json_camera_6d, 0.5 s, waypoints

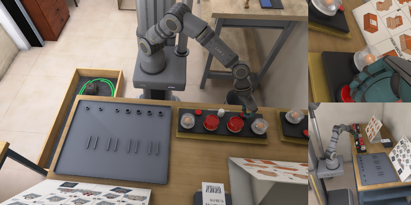R 399 48 911, 2 55 83, 49 72 -49, 0, tips 14 38 101, 19 46 104, 5 46 103. Base. Camera 1735, -3 -55 -83
{"arm": {"position": [0.399, 0.048, 0.911], "rotation": [0.873, -0.417, 0.254, 0.488, 0.723, -0.489], "gripper": 0.000, "thumb": [0.014, 0.038, 0.101], "index": [0.019, 0.046, 0.104], "middle": [0.005, 0.046, 0.103]}, "base": [0.000, 0.000, 0.000]}

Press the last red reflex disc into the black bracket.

{"arm": {"position": [0.399, 0.051, 0.917], "rotation": [0.873, -0.417, 0.255, 0.488, 0.723, -0.489], "gripper": 0.009, "thumb": [0.013, 0.029, 0.104], "index": [0.020, 0.050, 0.105], "middle": [0.006, 0.051, 0.105]}, "base": [0.000, 0.000, 0.000]}
